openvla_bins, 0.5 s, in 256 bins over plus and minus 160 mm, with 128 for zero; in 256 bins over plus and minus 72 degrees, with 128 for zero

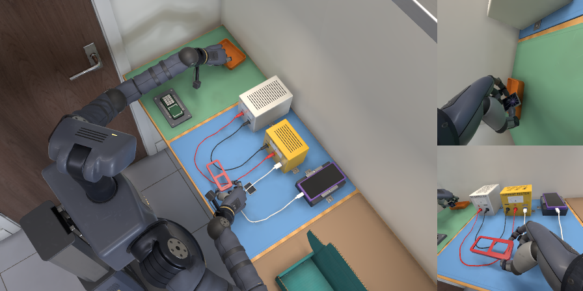R 27 143 1531, -32 -27 91, 89 -42 19, 29, tips 14 17 125, 15 76 125, 6 45 63, -10 43 56, -22 41 51. L -8 -344 1771, -3 -16 99, -99 11 -1, 15, tips 18 -27 106, 17 -70 108, 6 -45 63, -10 -43 56, -22 -42 51. Base. Camera 2372, 0 -42 -91

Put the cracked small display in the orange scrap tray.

128 128 128 128 128 128 36 128 128 128 128 128 128 128 128 128 128 128 128 128 128 128 162 88 147 145 129 140 0 128 128 128 128 128 128 128 128 128 128 128 128 128 128 128 128 128 128
